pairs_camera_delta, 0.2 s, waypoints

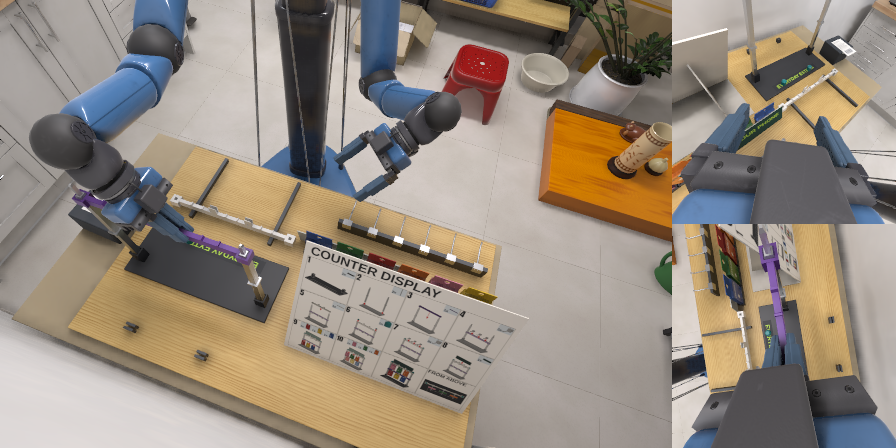R -277 14 669, 43 57 70, -33 82 -46, 9. L 31 -102 801, -79 53 29, -40 -82 42, 94. Base. Camera 1763, 5 -48 -88

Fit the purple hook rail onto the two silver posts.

R: position x=-1 y=+13 z=+23 rotation rx=+0.0 ry=+0.0 rz=+0.1 grip=-9 | L: position x=+0 y=+0 z=+0 rotation rx=-0.1 ry=+0.0 rz=+0.0 | base forward=+0 left=+0 turn_left=+0.0
